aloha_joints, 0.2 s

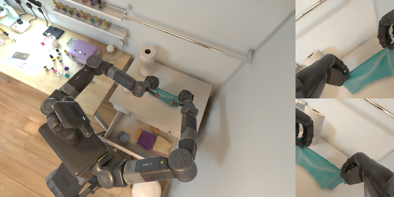R joints 133 37 -145 87 -37 15 168, 635 -197 468, 13 24 -96, 88 41 22, 0, tips 16 40 123, 20 56 125, 5 54 123, -12 59 121, -28 53 110. L joints 99 13 -88 95 41 -90 97, 582 -27 468, 25 -8 -96, -95 -23 -23, 1, tips 17 -38 124, 22 -55 126, 4 -52 125, -12 -58 121, -28 -49 109. Torso joints 215. Base. Camera 148 -302 1397, 33 25 -91, 69 -73 5
[1.726, 0.227, -1.537, 1.661, 0.723, -1.563, 1.688, 0.01, 0.017, -0.038, 0.124, 0.022, -0.055, 0.126, 0.004, -0.052, 0.125, -0.012, -0.058, 0.121, -0.028, -0.049, 0.109, 2.326, 0.654, -2.535, 1.521, -0.639, 0.262, 2.928, 0.00, 0.016, 0.040, 0.123, 0.020, 0.056, 0.125, 0.005, 0.054, 0.123, -0.012, 0.059, 0.121, -0.028, 0.053, 0.110, 0.215, 0.000, 0.000, 0.000]

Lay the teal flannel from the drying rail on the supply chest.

[1.700, 0.223, -1.567, 1.673, 0.695, -1.562, 1.736, 0.00, 0.017, -0.059, 0.115, 0.019, -0.040, 0.120, 0.005, -0.047, 0.123, -0.012, -0.058, 0.120, -0.028, -0.049, 0.109, 2.232, 0.716, -2.438, 1.499, -0.640, 0.302, 2.826, 0.00, 0.018, 0.059, 0.115, 0.020, 0.044, 0.120, 0.004, 0.051, 0.122, -0.012, 0.059, 0.121, -0.028, 0.053, 0.110, 0.215, 0.000, 0.000, 0.000]
